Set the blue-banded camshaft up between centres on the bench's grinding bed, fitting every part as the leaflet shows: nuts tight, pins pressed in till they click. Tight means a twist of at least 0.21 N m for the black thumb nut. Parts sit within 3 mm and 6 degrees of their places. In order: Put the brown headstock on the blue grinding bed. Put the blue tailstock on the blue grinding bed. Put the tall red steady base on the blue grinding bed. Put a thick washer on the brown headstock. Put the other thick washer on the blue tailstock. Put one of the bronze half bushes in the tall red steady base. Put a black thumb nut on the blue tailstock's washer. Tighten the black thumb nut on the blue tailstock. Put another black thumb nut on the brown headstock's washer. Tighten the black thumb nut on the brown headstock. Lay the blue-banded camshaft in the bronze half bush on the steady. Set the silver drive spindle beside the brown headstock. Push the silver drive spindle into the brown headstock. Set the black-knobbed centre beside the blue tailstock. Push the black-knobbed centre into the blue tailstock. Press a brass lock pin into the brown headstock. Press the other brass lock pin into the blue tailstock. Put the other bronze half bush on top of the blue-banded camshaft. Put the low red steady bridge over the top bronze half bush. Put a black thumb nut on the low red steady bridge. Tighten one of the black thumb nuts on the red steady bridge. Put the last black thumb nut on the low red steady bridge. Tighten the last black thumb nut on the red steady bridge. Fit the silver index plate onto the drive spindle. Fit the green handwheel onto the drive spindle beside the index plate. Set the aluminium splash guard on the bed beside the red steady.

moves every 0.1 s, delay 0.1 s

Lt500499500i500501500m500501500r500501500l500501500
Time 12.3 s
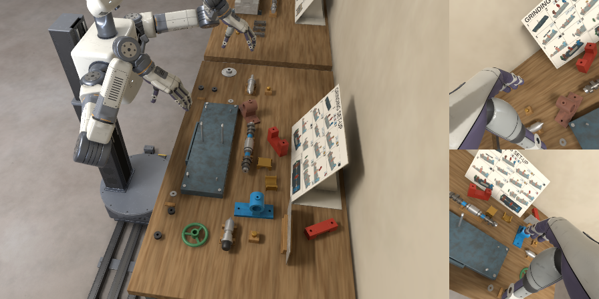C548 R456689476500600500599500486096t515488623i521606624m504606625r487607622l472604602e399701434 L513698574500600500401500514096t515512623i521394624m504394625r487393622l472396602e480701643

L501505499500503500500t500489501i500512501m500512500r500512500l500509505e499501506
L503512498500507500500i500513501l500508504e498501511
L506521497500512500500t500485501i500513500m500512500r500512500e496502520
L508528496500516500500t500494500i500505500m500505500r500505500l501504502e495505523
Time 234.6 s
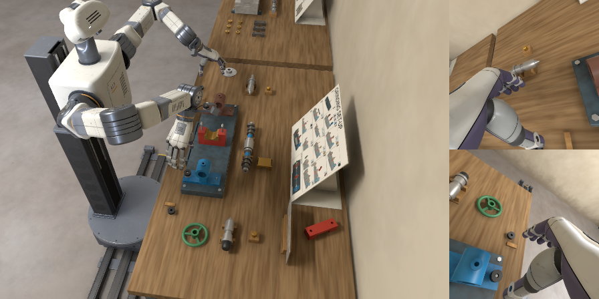C548 R466742464501600500471500404082t515498625i521592627m504596626r487596621l472593608e431666424 L485746599500600499402500481077t515497625i521405626m504404626r488403622l472403606e416700666

R522507508501481498500t500509500i500493499m500489500r500495500l500495501 L528483458497506500500t500497500i500509500m500511500r500511500l500509504
R523508508501481498500t500503501i500499500m500498500r500494500l500499500 L532497453497507500500t500498500i500504500m500505500r500504500e547471473
R522507508501481498500t501517500i500490500m500496499r500495500l500499500 L533505450496508500500i500503500m500504500r500504500
R522507508501480497500t500503500i500499500 L533506449496507499500t500493500m500499500
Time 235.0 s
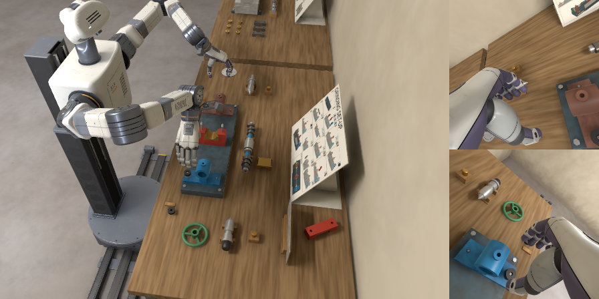C548 R474744467502600502496502400066t515507625i521588626m504589626r487588621l472589609e434667426 L497742582499600495401499490065t516493625i521414626m504413626r488411622l472411609e433689656

R522507508502480497500t501517498i500491499m500493499 L533507449496507499500t499499500m500502500
R522507508502480498500t500497499i500500499m500500501 L534507449496507499500t500492500i500505500m500503500
R522507508501480498500t500495500i500501500m500500501 L534508450496508500500t500502500i500501500m500502500e537494463
R522507508501480498500t499491500 L533507450496508499500i500499500e534495461
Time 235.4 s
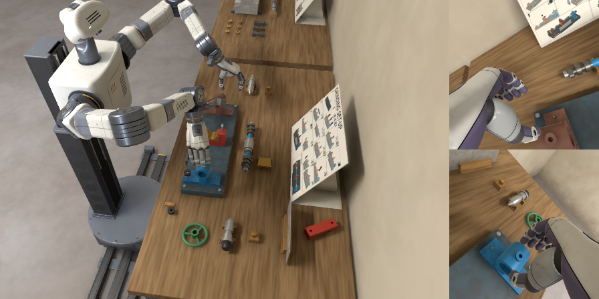C548 R483747470504600505523504403056t516513624i521583625m504586626r487586621l472588609e435669426 L510745561499600490400498499056t515487625i521417626m504415626r488414622l472412610e450686641

R521507508501480497500e501503499 L533507450496507499500e532499460
R521507507502481497500e501503498 L532508451496507499500e528505461
R522506508501480497500 L531513454496507499500e527509462
R523507508501480498500 L528520460496506499500e523512465
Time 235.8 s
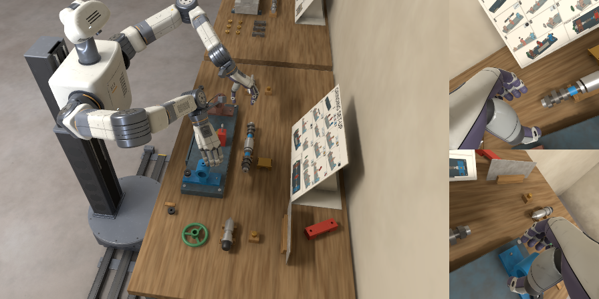C548 R491750473505600507549504413062t515509624i521585626m504586626r487586621l472588609e436671426 L522748542498599486400499510061t515491625i521415626m504415626r488414622l472412610e462686626

R522507508501480498500 L521529471497504499500e518516472
R522507508502481498500 L514535482498503499500e513519481
R521507508502481498500 L506534492
R522506508502481498500 L503527497
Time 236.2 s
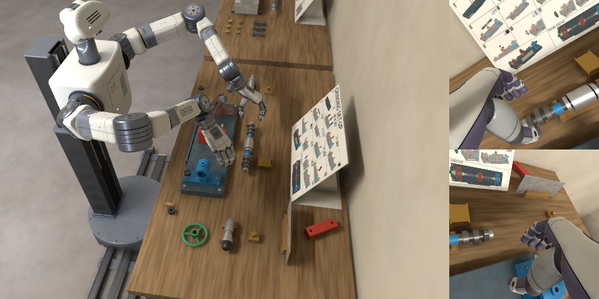C548 R499752476505599510568504426062t515508624i521585626m504586626r487586621l472588609e437673425 L528759533497599483401500514061t515491625i521415626m504415626r488414622l472412610e467691618

R522507508501480498500 L500517501
R523507508501480497500 L500507501
R522507508502480497500
R522507508502480497500
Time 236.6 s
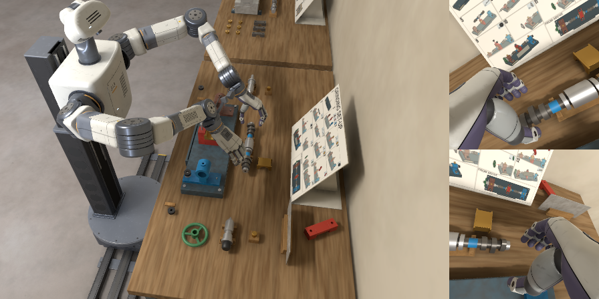C548 R509756480504599513587503450062t515508624i521585626m504586626r487586621l472588609e438678423 L528764533498599483401500514061t515491625i521415626m504415626r488414622l472412610e468695617

R522506508502481498500
R522507508501481498500
R521508508501482498500
R519511507501483498500
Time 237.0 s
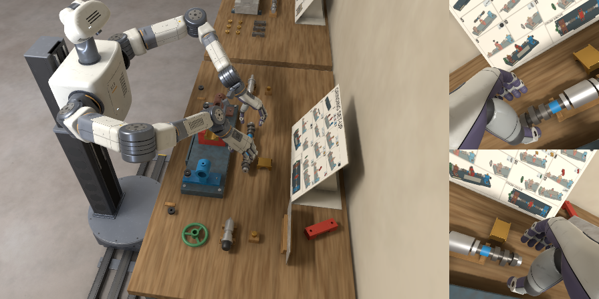C548 R518758483503599516597501475062t515508624i521585626m504586626r487586621l472588609e439683423 L528764533498599483401500514061t515491625i521415626m504415626r488414622l472412610e468695617

R513515505501488498500
R507518502501494499500
R502514501
hold
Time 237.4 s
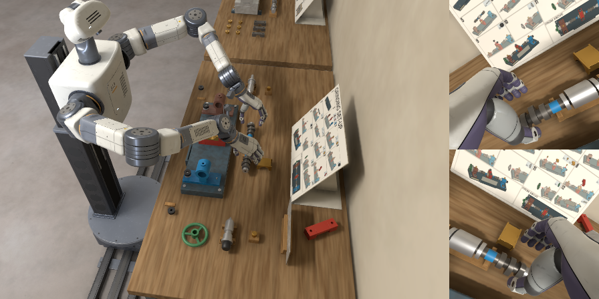C548 R521764485502598517599500486062t515508624i521585626m504586626r487586621l472588609e441687424 L528764533498599483401500514061t515491625i521415626m504415626r488414622l472412610e468695617

L500500500
hold
hold
hold
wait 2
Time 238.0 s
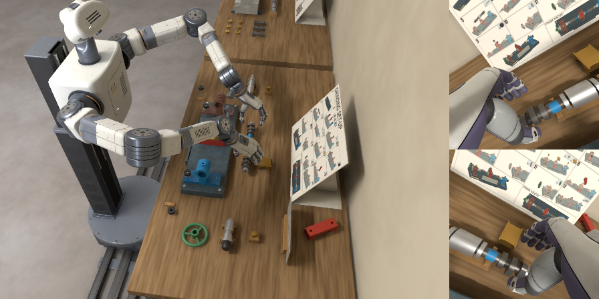C548 R521764485502598517599500485062t515508624i521585626m504586626r487586621l472588609e441688424 L528764533498599483401500514061t515491625i521415626m504415626r488414622l472412610e468695617

R501500501
hold
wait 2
R499508500 L500508500
R499516500e503506502 L500516501
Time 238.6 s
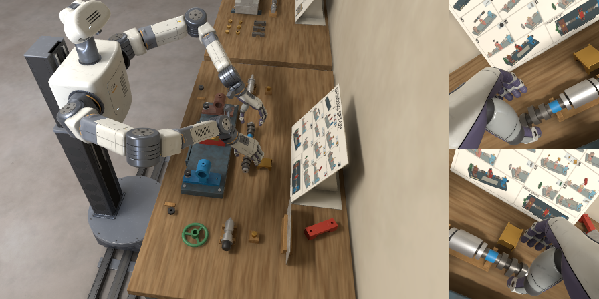C548 R522764485503598517599500485062t515508624i521585626m504586626r487586621l472588609e441688424 L528764533498599483401500514061t515491625i521415626m504415626r488414622l472412610e468696617

R500524500e505511503 L500524501
R501524500e505512503 L500525501
R500522500e504512502 L500522500
R500516500 L500517500
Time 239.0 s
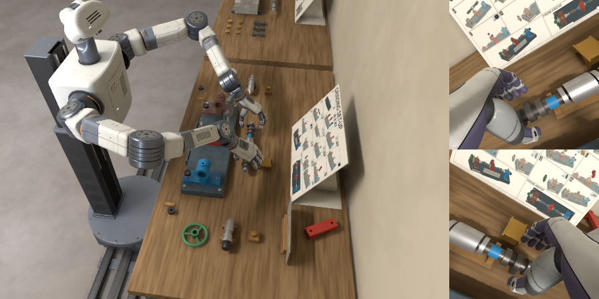C548 R521773485502598517599500485062t515508624i521585626m504586626r487586621l472588609e443692425 L528773533498599483401500514061t515491625i521415626m504415626r488414622l472412610e469700616

R500509500 L500509500
R500504500
hold
hold
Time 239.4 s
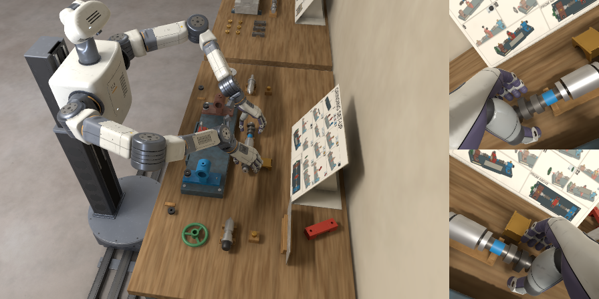C548 R521776485502598517599500485062t515508624i521585626m504586626r487586621l472588609e444694425 L528777533498599483401500514061t515491625i521415626m504415626r488414622l472412610e469702616

hold
Rt500505500i500496500m500495500r500495500l500495500 Lt500497500i500505500m500505500r500504500l500502500
hold
Rt500505500i500496500m500495500r500495500l500495500 Lt500497500m500505500r500505500l500502499
Rt500504500i500495500m500494500r500495500l500496500 Lt500497500i500505500m500505500r500505500l500503499
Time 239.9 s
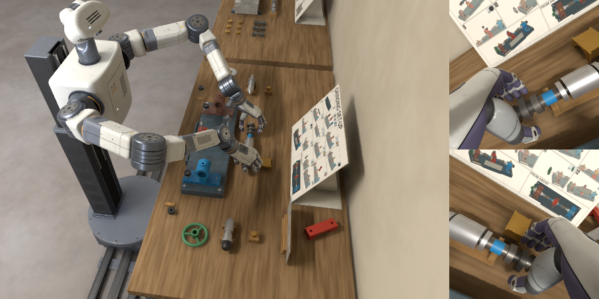C548 R521776485502598517599500485054t515512624i521582626m504581626r487582621l472583609e444694425 L528776533498599483401500514055t515489625i521419626m504419626r488417622l472414610e469702616

Rt500504500i500495500m500494500r500495500l500495500 Lt500497500i500505500m500505500r500505500l500504500
Rt500504500i500495500m500494500r500495500l500495500 Lt500497500i500505500m500505500r500505500l500506500
Rt500504500i500494500m500494500r500495500l500495500 Lt500496500i500505500m500506500r500506500l500506500
Rt500504500i500494500m500494500r500495500l500495500 Lt500496500i500506500m500506500r500506500l500505500
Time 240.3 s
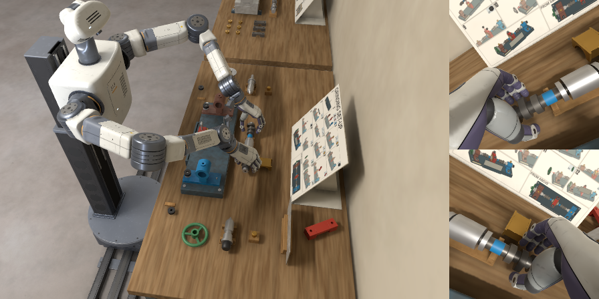C548 R521776485502598517599500485043t515517624i521576626m504574626r487576622l472578609e444694425 L528776533498599483401500514046t515486625i521424626m504425626r488423622l472420609e469702616

Rt500504500i500494500m500494500r500495500l500495500 Lt500496500i500506500m500506500r500506500l500505500
Rt500504500i500494500m500494500r500495500l500495500 Lt500495500i500506500m500506500r500506500l500505500
R500500500500499500500t500504500i500494500m500494500r500495500l500495500 Lt500495500i500506500m500506500r500506500l500505500
Rt500499500i500494500m500494500r500495500l500495500 Lt500494500i500501500m500501500r500506500l500505500
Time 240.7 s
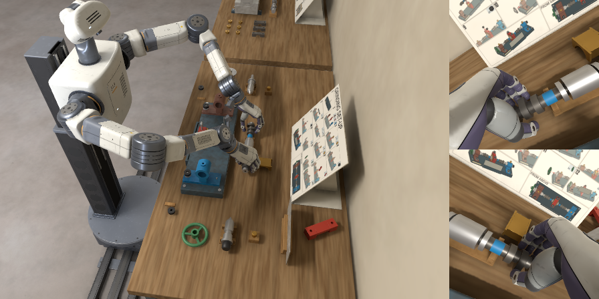C548 R521776485502598517599500485032t515521625i521568626m504567626r488569622l472571609e444694425 L528776533498599483401500514034t515480625i521430626m504432626r488431622l472426609e469702616

Rt500508499i500495499m500497499r500492500l500492500 Lt500494499r500506500l500505500
Rt502524494i499489496m500495497r500494500l500494500 Lt499494499m500499499r500501499l500505500
Rt504538486i499482493m500492495r500495499 Lt500492498i500507498m500505498r500503499l500507500
Rt504541483i499480492m500490495r501493498 Lt502477494i499516496m500509497r500506498
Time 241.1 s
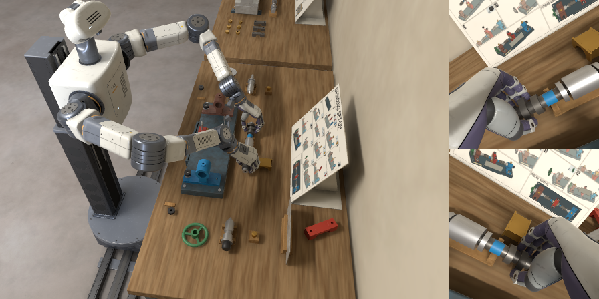C548 R522776485502598517599500486029t515522624i521566625m504565625r487566623l472563609e444694425 L528776533498599483401500514030t515476625i521430626m504432626r487433622l472432609e469702616

Rt504540483i499478492m501489496r501492497l500498500 Lt504465486i499523493m500513496
Rt504539484i499477492 Lt504461483i499523492m500513495r501507498
Lt505461483r501507498l500502500
Lm501513495r501508497
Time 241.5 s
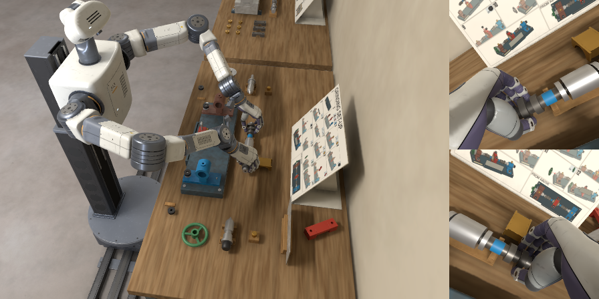C548 R521776485502598517599500487026t516524624i521566625m504563625r487567622l472561609e444694425 L528777533498599483401500515022t514473624i522438625m503434625r487433622l472437609e469702616

Li498517494m502514495
Ll501502500
hold
hold
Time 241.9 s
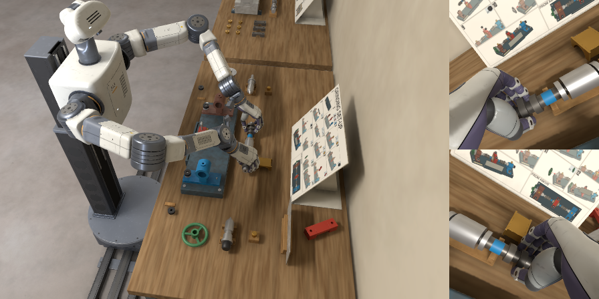C548 R521776485502598517599500487025t516524624i521566626m503563624r488566622l472561609e444694425 L528777533498599483401500515023t514473624i522438625m504434625r487433622l472438610e469702616

Rm500492497
L500498500
L501497501
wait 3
R500487499 L500484501
R500473499500501500500 L500470501e497481503
R500454499t502538484m501492497r501491497 L500453500t507461483i498516494l500501499e496473503
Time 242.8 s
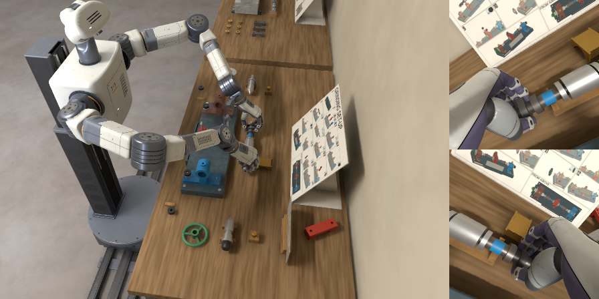C548 R521775485501598517599501487025t516525624i521566626m503563625r487567622l472561609e443693425 L528774533497599483401500515022t515474624i522438625m504434625r487434622l472438609e469701616

R498443500 L499441501e494471505
R498438500 L498435501e493471505
R495438501 L496438502e492472505
R486444501 L486445503e490474508
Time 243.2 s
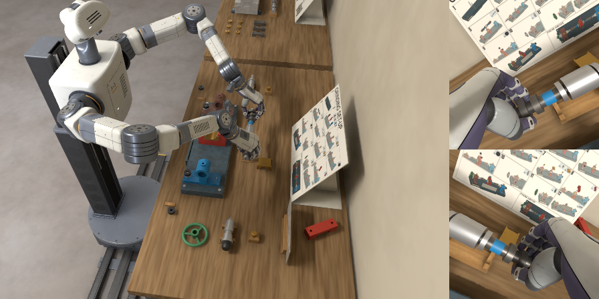C548 R521752485502598518599501486025t515525624i521566626m504563625r488567622l472561609e438681423 L528752533498599483401500515022t515474624i522438625m504434625r487434622l472439609e466689618

R473451503 L474451505e486474514
R457468505 L458465507e485481518
R448481507 L448479508e484487521
R443493508 L443491509e484492522
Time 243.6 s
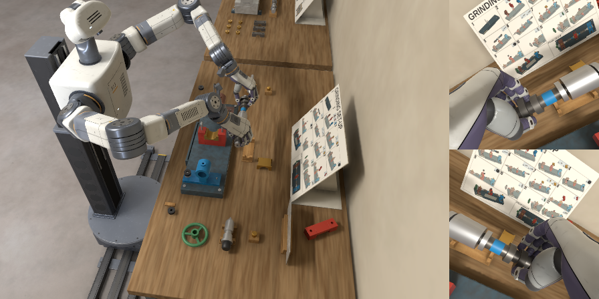C548 R507739487502598518599500486025t515525624i521567626m504563625r488567622l472561609e430673418 L514738535498599483401501515022t515474624i522439625m504434625r487434622l472439609e461681625

R444497508 L444496509e485493520
R446502507 L447501508e488496516
R452507506 L452507507e491499512
R467519504 L467518505e497506507
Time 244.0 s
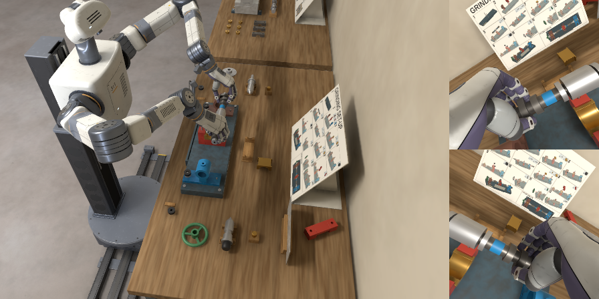C548 R487740490503598518599500486025t515525624i521567626m504563625r488567622l472561609e423671413 L494740538498599483401501515022t515474624i522439625m504434625r487434622l472439609e456680632

R485529502 L486528503e504513500
R498533500 L498531502e506513498
R502527500 L502527501
R500515500 L500515501
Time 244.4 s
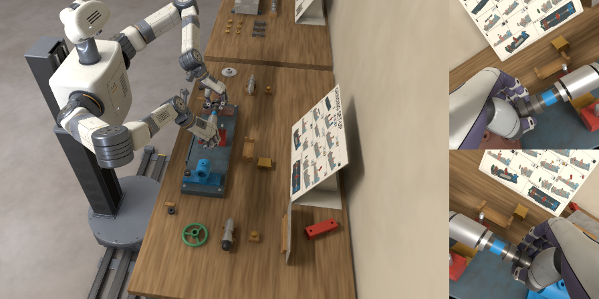C548 R484752490502598518599501486025t515525624i521566626m504563625r488567622l472561609e426676413 L490751538498599483401500515022t515474624i522439625m504434625r487434622l472439609e458685632

hold
hold
Lt508461482i498515494r501507498l500501500
hold
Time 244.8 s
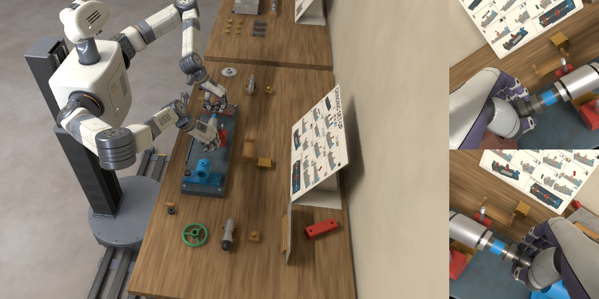C548 R483753490502598518599500486025t515525624i521566626m504563625r488567622l472561609e427677413 L490753538498599483401500515023t515474624i522439625m504434625r487434622l472439609e458686632

R499499500 L500499501
R498500500499501500500i499476491m501493498r500490496 L499501501499499501500
R497502500 L498503501
R498502500498500500500 L499503501499499500500
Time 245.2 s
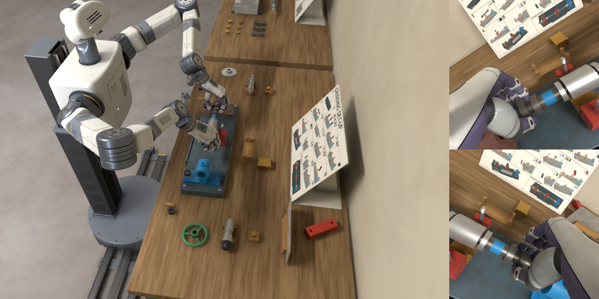C548 R483754490502599517599501486025t515525624i521566626m504563625r487567622l472561609e427677413 L490754539497598483401500516022t515474624i522438625m504434625r488434622l472439609e458687632

R499503500 L499504501499499500500
R499503500 L500503501
R498503500 L499503501
R498503500 L499503500
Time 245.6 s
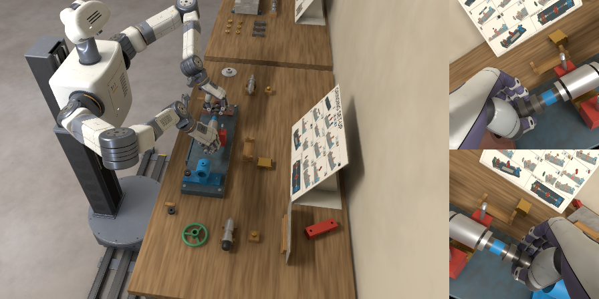C548 R483756491502599516599501486025t515525624i521566626m504563626r487567622l472561609e428678414 L490756539497598482401500516022t515474624i522438625m504434625r488434622l472439609e458688632

R498504499 L499503500
R499504499 L500503500
R499504500 L500503501
R499504500 L499503501
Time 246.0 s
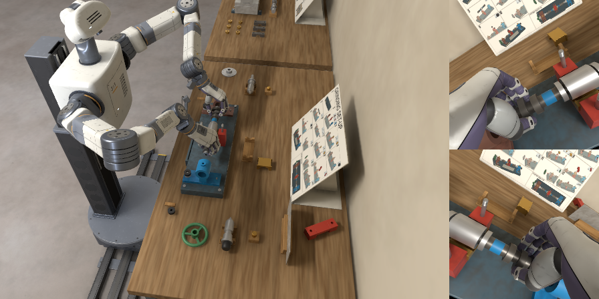C548 R483758490502599516599501486025t515525624i521566626m504563626r487567622l472561609e429679414 L490759539497598482401500516022t515474624i522439625m504434625r488434622l472439609e459690632

R499504500 L499503501
R499503500 L499503500
R499503499 L500503500
R498502499 L500502500
